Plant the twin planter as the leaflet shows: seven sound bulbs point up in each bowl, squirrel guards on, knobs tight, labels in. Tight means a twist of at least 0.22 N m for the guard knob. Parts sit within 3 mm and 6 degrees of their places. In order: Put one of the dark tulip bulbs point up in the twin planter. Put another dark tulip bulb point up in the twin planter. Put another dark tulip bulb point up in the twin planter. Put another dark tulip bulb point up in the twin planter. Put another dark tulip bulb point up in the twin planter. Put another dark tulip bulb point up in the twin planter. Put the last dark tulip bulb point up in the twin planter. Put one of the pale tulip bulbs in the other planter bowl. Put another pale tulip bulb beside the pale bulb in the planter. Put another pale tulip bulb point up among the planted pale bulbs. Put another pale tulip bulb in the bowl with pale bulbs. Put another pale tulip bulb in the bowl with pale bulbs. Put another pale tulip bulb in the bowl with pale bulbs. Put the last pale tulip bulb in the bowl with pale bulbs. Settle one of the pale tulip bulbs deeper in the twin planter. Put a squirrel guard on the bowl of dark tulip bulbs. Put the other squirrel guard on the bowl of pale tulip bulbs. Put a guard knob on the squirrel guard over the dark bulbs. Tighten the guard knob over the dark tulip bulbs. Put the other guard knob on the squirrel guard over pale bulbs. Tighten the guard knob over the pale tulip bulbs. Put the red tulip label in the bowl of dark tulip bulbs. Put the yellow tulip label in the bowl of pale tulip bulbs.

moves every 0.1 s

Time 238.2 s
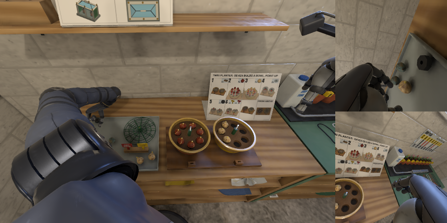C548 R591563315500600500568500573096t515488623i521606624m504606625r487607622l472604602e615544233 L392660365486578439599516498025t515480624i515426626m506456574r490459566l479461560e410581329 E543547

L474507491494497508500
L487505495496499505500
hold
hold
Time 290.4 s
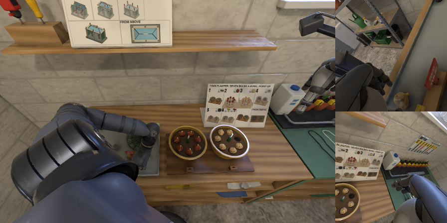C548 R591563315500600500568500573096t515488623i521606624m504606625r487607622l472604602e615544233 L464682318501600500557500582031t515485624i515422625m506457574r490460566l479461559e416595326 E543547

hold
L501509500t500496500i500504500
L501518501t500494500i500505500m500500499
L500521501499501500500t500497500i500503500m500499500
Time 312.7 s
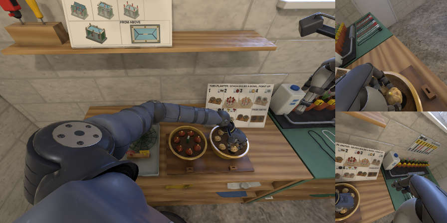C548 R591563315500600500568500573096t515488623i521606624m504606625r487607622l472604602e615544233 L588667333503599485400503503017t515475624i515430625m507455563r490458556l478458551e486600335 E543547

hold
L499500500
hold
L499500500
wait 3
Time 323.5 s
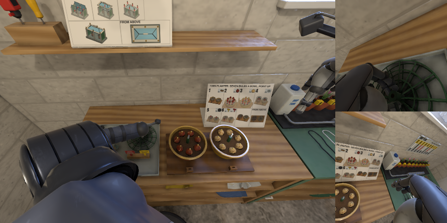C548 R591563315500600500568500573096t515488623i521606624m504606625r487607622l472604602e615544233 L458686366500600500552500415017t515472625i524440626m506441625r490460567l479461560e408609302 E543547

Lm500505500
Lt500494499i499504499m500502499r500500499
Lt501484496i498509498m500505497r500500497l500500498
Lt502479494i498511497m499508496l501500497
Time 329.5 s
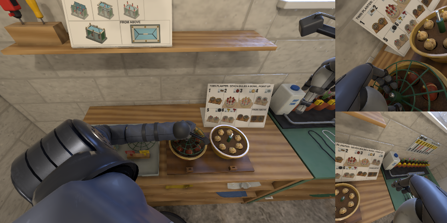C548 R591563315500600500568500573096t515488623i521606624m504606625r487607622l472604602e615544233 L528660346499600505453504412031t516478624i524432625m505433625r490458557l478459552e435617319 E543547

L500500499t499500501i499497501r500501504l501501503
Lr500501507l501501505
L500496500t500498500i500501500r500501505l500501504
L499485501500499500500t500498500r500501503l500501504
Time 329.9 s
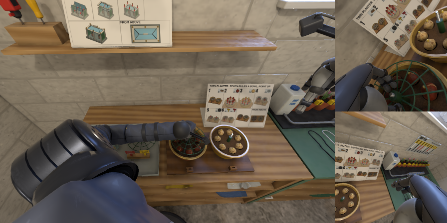C548 R591563315500600500568500573096t515488623i521606624m504606625r487607622l472604602e615544233 L528659346499600505453504412031t515476625i524431626m506431626r490460565l479461558e435617319 E543547

L491478503500496499500r500500502l500500502
L475483508500490499500r500500501
L459494513500485499500
L448506516500483499500
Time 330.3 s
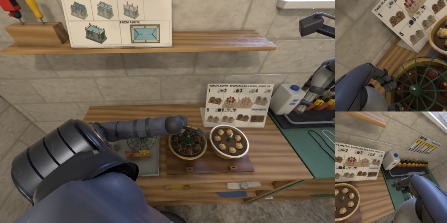C548 R591563315500600500568500573096t515488623i521606624m504606625r487607622l472604602e615544233 L516653350501600505468505405030t515475625i524431625m506431626r490460566l478461559e428613319 E543547

L442515517499481499500e459478492
L442522517499480500500e463478491
L444525516499480500500e470482489
L446528515499479500500e476486488
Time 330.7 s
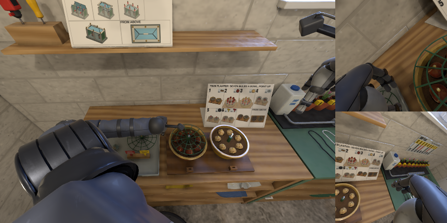C548 R591563315500600500568500573096t515488623i521606624m504606625r487607622l472604602e616544233 L491663357501600503497503400030t515475625i524431625m506431626r490460566l478461559e413604315 E543547

L446529515499478501500
L446530514499476501500
L448530513499476500500
L453528512499477500500
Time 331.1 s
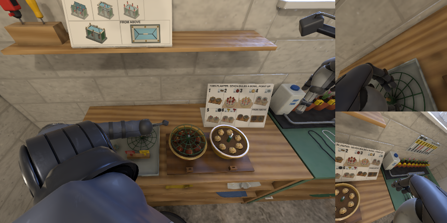C548 R591563315500600500568500573096t515488623i521606624m504606625r487607622l472604602e616544233 L468676363500600501531501405030t515475625i524431625m506431626r490460566l478461559e406602309 E543547

L461525510499479500500e499506491
L473524507499483500500
L484519504499488500500
L493509502500494500500
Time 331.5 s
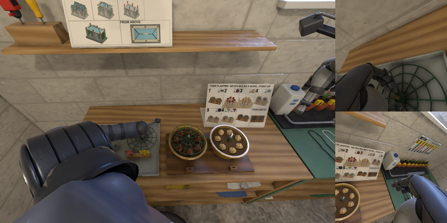C548 R591563315500600500568500573096t515488623i521606624m504606625r487607622l472604602e615544233 L458685366501600499552499414030t515475625i524431625m506431626r490460566l478461559e406606305 E543547

L498502500
hold
hold
hold
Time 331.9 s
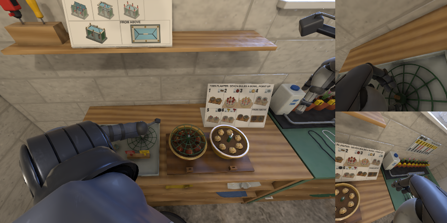C548 R591563315500600500568500573096t515488623i521606624m504606625r487607622l472604602e615544233 L458685366501600500552500415030t515475625i524431625m506431626r490460566l478461559e406606305 E543547

L501506501500500501500t500502500i500498500m500498500
L501513501
L500515500t500502500
L500512499
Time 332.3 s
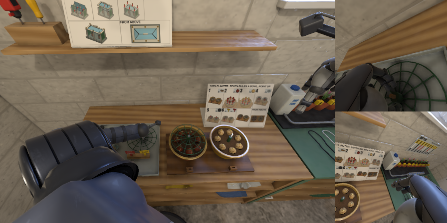C548 R591563315500600500568500573096t515488623i521606624m504606625r487607622l472604602e615544233 L458690366500600500552500415033t515477625i524429625m506429626r490460566l478461559e408609304 E543547

L500507499
hold
hold
Lt500494500i500504500m500505500
L499500500
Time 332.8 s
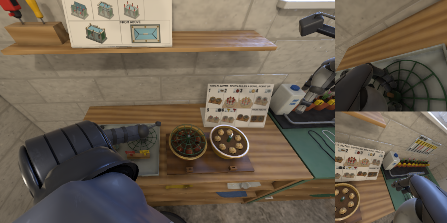C548 R591563315500600500568500573096t515488623i521606624m504606625r487607622l472604602e615544233 L458691366500600500552500415029t515475625i524431625m506431626r490460566l478461559e409610303 E543547

Lt500494500i500505500m500506500
Lt500495500i500505500m500506500
Lt500495500i500505500m500506500
Lt500500499i500505500m500506500
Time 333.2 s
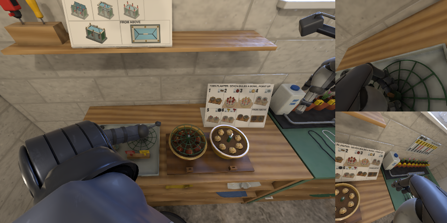C548 R591563315500600500568500573096t515488623i521606624m504606625r487607622l472604602e615544233 L458691366500600500552500415017t515470625i524437625m506439626r490460566l478461559e409610303 E543547

Li500505500m500506499
Li500503500m500506499
Lt501488498i499503499m500503498r500500499
Lt502478494i498506498m500505497r500500497l501500497
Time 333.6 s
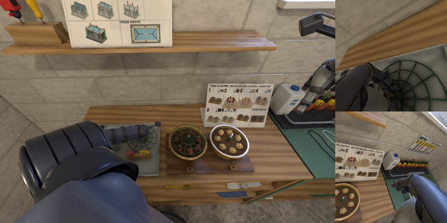C548 R591563315500600500568500573096t515488623i521606624m504606625r487607622l472604602e615544233 L458691366500600500552500415014t515470624i524440625m506442625r490460566l478461559e409610303 E543547

Lt503471490i498510496m500509495
Lt502474490r500500497
Lt502474490i498513495m499512494r500500497l501500498
Ll501500498
Lr500500497l500500498
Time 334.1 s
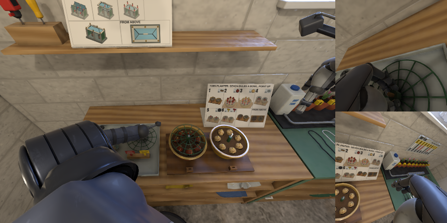C548 R591563315500600500568500573096t515488623i521606624m504606625r487607622l472604602e615544233 L458691366500600500552500415012t515468624i524440625m506442625r490460561l479461555e409610303 E543547

Ll500500498
L500496500r500499497l500500498
L500492500
L499485500r500499498l500499498
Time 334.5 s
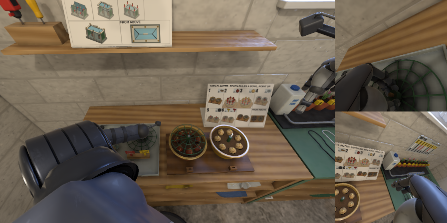C548 R591563315500600500568500573096t515488623i521606624m504606625r487607622l472604602e615544233 L458690365500600500552500415012t515468624i524440625m505442625r490459558l479461553e408609304 E543547

L500478501e492487507
L502466501500503500500e488479510
L507457501501507500500r499499499l500499499e485472512
L518453501502513499500
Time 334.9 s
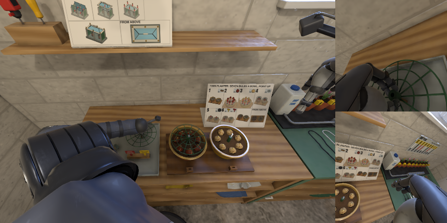C548 R591563315500600500568500573096t515488623i521606624m504606625r487607622l472604602e615544233 L459676366500600501548501412011t515467624i524440625m505442625r490459557l479459551e404601307 E543547

L529455500503518498500
L542459499503522498500r500498499l500499500
L551464498503525497500
L557471497502527497500
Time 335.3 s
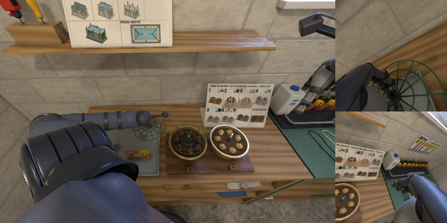C548 R591563315500600500568500573096t515488623i521606624m504606625r487607622l472604602e615544233 L476659366504600505519504402011t515467624i524440625m505442625r490457556l478458551e403594314 E543547

L560476495502527498500
L562480493502527498500
L562483491501527498500
L563486490500526499500
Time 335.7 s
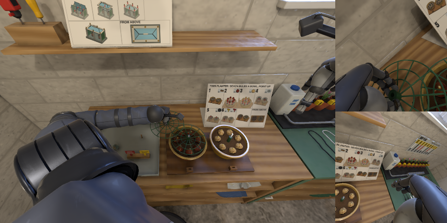C548 R591563315500600500568500573096t515488623i521606624m504606625r487607622l472604602e615544233 L502650363508600505479506402011t515467624i524440625m505442625r490457556l478458551e413600320 E543547

L564489489500526499500
L565492489500527500500
L565493489500527500500e545513517
L565494489500527501500
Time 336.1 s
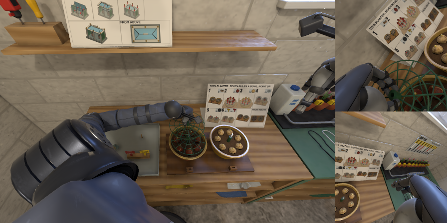C548 R591563315500600500568500573096t515488623i521606624m504606625r487607622l472604602e615544233 L529646358508600502443506418011t515467624i524440625m505442625r490457556l478458551e431607326 E543547

L565495488500527501500
L566497487500527501500
L566499487501528502500
L565501488501528502500
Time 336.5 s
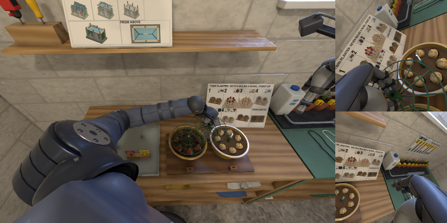C548 R591563315500600500568500573096t515488623i521606624m504606625r487607622l472604602e615544233 L557645353505600500415504447011t515467624i524440625m505442625r490457556l478458551e454610332 E543547

L563503489501527502500
L557505491501526502500
L549508492501525502500
L536513494501521501500
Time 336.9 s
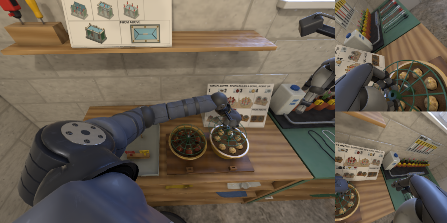C548 R591563315500600500568500573096t515488623i521606624m504606625r487607622l472604602e615544233 L580647349500600500401500484011t515467624i524440625m505442625r490456556l478458551e478606334 E543547

L524516496501516500500
L512511498500508500500
L503504499
L499500500500500499500
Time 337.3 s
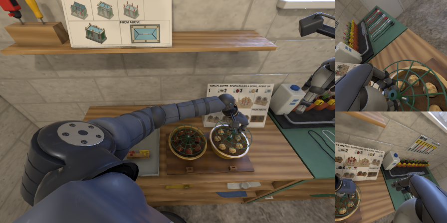C548 R591563315500600500568500573096t515488623i521606624m504606625r487607622l472604602e615544233 L587651348500600501400500499011t515467624i524440625m505442625r490456556l478458551e486605332 E543547

L499500500
hold
hold
hold
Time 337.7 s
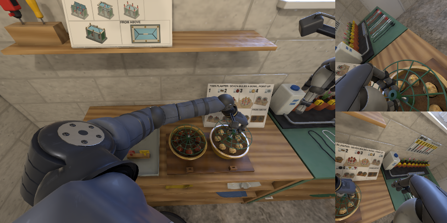C548 R591563315500600500568500573096t515488623i521606624m504606625r487607622l472604602e615544233 L587651349500600501400500499011t515467624i524440625m505442625r490456556l478458551e486605332 E543547

Lt502476491i497513495m500511495
L500500499
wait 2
L500500500
hold
L500500499500502500500
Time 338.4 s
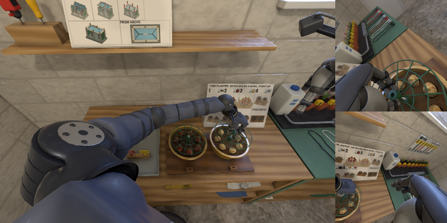C548 R591563315500600500568500573096t515488623i521606624m504606625r487607622l472604602e615544233 L587651348500600501400500498011t515467624i524440625m505442625r490456556l478458551e486605332 E543547

L499501498501504499500
L499503498501504498500
L499505499
L500505500
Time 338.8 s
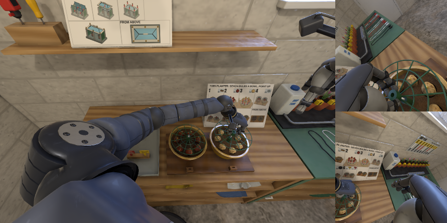C548 R591563315500600500568500573096t515488623i521606624m504606625r487607622l472604602e615544233 L587653348502600502400502503011t515467624i524440625m505442625r490456556l478458551e485606332 E543547

L500505500
L500505500
L500505500
L500505499
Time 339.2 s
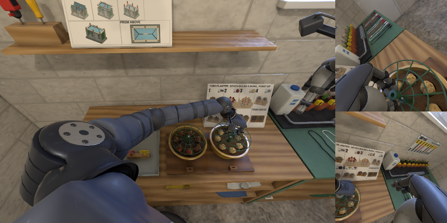C548 R591563315500600500568500573096t515488623i521606624m504606625r487607622l472604602e615544233 L587655348502600501400502503011t515467624i524440625m505442625r490456556l478458551e485606331 E543547

L500506500
L500506500
L500505500
L500505500
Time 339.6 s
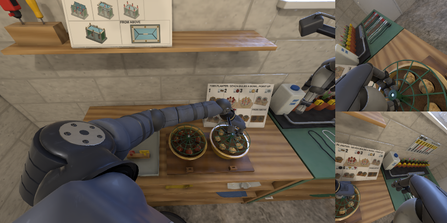C548 R591563315500600500568500573096t515488623i521606624m504606625r487607622l472604602e615544233 L587658348502600501400502503011t515467624i524440625m505442625r490456556l478458551e485607330 E543547

L500505500
L500505499
L500504499
hold
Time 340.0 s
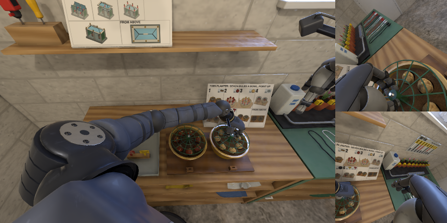C548 R591563315500600500568500573096t515488623i521606624m504606625r487607622l472604602e615544233 L587660348502600501400502503011t515467624i524440625m505442625r490456556l478458551e486608330 E543547

hold
Lt500480493i497512496m501510496
Lt500491497i499505498m500504498
Lt500501500i500499500m499500500
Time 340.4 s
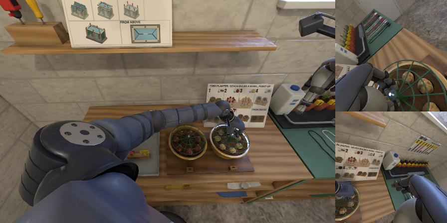C548 R591563315500600500568500573096t515488623i521606624m504606625r487607622l472604602e615544233 L587660348502600501400502503013t515468624i524440625m505441625r490456556l478458551e486608330 E543547

Lt500502500i500498500m499498500
Lt500503500i500497500m500497500
Lt500503500i500496500m500496500
Lt500507500i500492500m501490500r500502503l501502502
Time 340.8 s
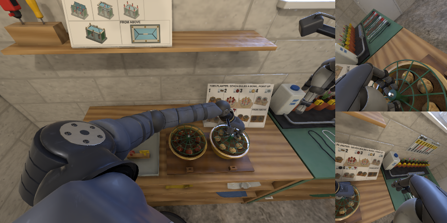C548 R591563315500600500568500573096t515488623i521606624m504606625r487607622l472604602e615544233 L587660348502600501400502503021t515472624i525435625m505437625r490457556l478458551e486608330 E543547

Lt500505500i499494500m501492500r500501503l500501503
Li499497500r500502506l501502506
Lm501499500l500500504
L500499500l500500502
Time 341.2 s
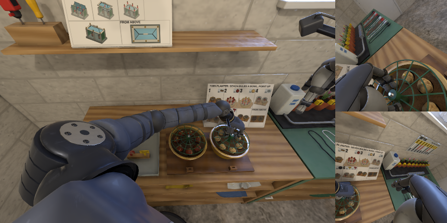C548 R591563315500600500568500573096t515488623i521606624m504606625r487607622l472604602e615544233 L587660348502600501400502503030t515476624i524431625m506430625r490459562l478460557e486608330 E543547

L499491501r500500502l500500502
L498480501500498500500r500500502
L491476504500493499500r500500502
L481479508500487499500r500500502l501500501
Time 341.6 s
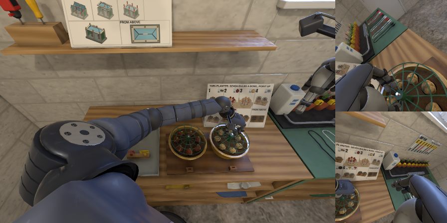C548 R591563315500600500568500573096t515488623i521606624m504606625r487607622l472604602e615544233 L584652349503600502400503496031t515476624i524431625m506430625r490459564l478460558e483607332 E543547

L466486513499481498500
L453493517499478497500r500501501
L444499520499476497500l500501501
L441503520499475498500e443503498
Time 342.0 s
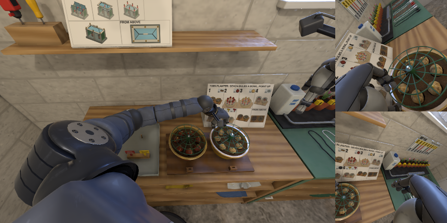C548 R591563315500600500568500573096t515488623i521606624m504606625r487607622l472604602e616544233 L564650356507600502407507463031t515476624i524431625m506430625r490460566l479461559e463610333 E543547

L440505518499475498500
L440507517499475499500
L440508515499475499500
L440509514499475499500
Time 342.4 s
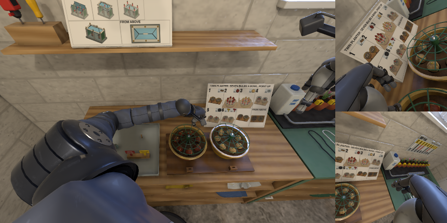C548 R591563315500600500568500573096t515488623i521606624m504606625r487607622l472604602e615544233 L538652364508600504427509432031t515476624i524431625m506430625r490460566l479461560e440609329 E543547

L440509514499475500500
L439509514499475500500
L439510513499474500500
L439510511499474501500
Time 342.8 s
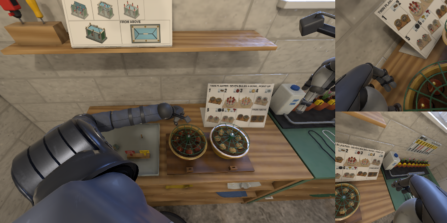C548 R591563315500600500568500573096t515488623i521606624m504606625r487607622l472604602e616544233 L512656369508600505458508410031t515476624i524431625m506430625r490460566l479461560e422605322 E543547

L439510511499474501500
L439510511498474500500e470482488
L438510510498474500500
L438510509498474501500
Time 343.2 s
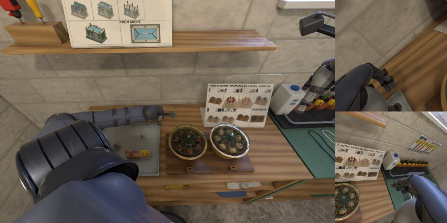C548 R591563315500600500568500573096t515488623i521606624m504606625r487607622l472604602e615544233 L486660374506600506494506400031t515476624i524431625m506430625r490460566l479461560e409598317 E543547

L438511509498474501500
L438511509498474501500
L437511508499474501500e483488487
L437511507498474500500
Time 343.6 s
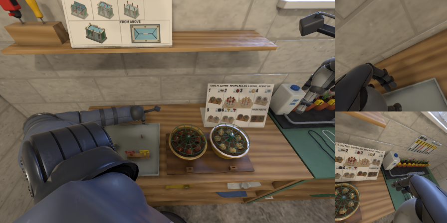C548 R591563315500600500568500573096t515488623i521606624m504606625r487607622l472604602e615544233 L460664378504600506532504405031t515476624i524431625m506430625r490460566l479461560e400592311 E543547

L437511507498474500500
L438512506498474500500
L438512506498475501500e494503486
L438512506498475501500e496503489
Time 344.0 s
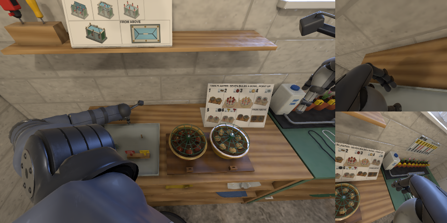C548 R591563315500600500568500573096t515488623i521606624m504606625r487607622l472604602e615544233 L433669381503600504564501423031t515476624i524431625m506430625r490460566l479461560e396592305 E543547

L438512506499475501500e498504492
L439513505499475501500e500505495
L439514506498475501500
L441516506498475501500
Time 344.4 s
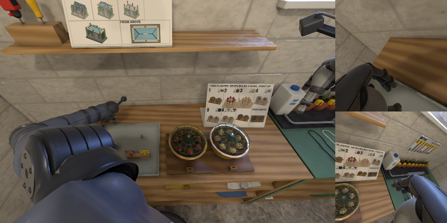C548 R591563315500600500568500573096t515488623i521606624m504606625r487607622l472604602e615544233 L406675383501600502588500452031t515476624i524431625m506430625r490460566l479461560e396594302 E543547

L446517505499477501500
L453518504499479501500
L465519504499481501500
L477519503499484501500
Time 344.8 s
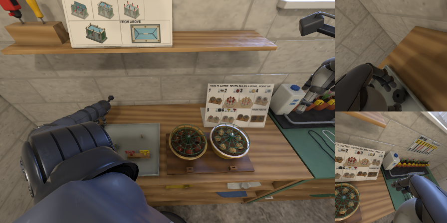C548 R591563315500600500568500573096t515488623i521606624m504606625r487607622l472604602e616544233 L388683385501600500598499481031t515476624i524431625m506430625r490460566l479461560e402600306 E543547

L488513501500490501500
hold
hold
hold
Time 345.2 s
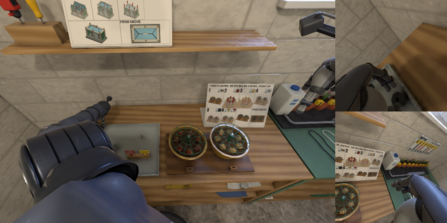C548 R591563315500600500568500573096t515488623i521606624m504606625r487607622l472604602e615544233 L386685385500600500599500487031t515476624i524431625m506430625r490460566l479461560e405602308 E543547

hold
hold
hold
L500499501
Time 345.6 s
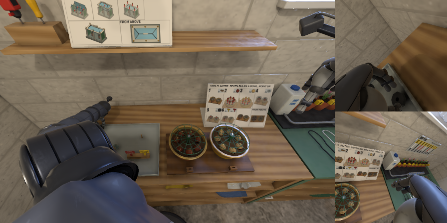C548 R591563315500600500568500573096t515488623i521606624m504606625r487607622l472604602e615544233 L386685385500600500599500487031t515476624i524431625m506430625r490460566l479461560e405602308 E543547

hold
hold
hold
L500507498499499500500t500507500i500493500m500493500
L500514496499498500500
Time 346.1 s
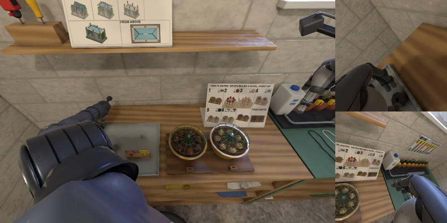C548 R591563315500600500568500573096t515488623i521606624m504606625r487607622l472604602e615544233 L386686385500600500599500487034t515477624i524429625m506429626r490460566l479461560e406603308 E543547

L500516496
L500514498
L500508500
hold
